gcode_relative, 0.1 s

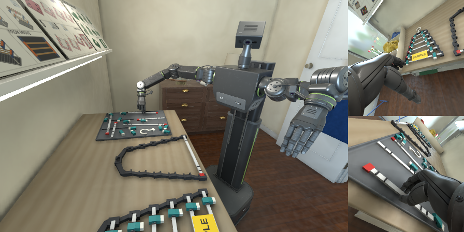R 408 -543 22, 0 0 -100, 51 86 0, 9, tips 13 27 105, 20 49 106, 5 49 105, -8 34 53, -18 33 48. L 437 399 270, 0 0 -100, -100 0 0, 81, tips 13 10 103, 18 -89 104, 3 -90 105, -11 -90 102, -24 -88 86. Base. Camera 948 476 523, -58 -70 -42, -78 63 4

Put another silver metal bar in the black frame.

T1 G91 G1 X3.6 Y9.3 Z10.3 A0.0 B0.0 C-1.6 S0.0
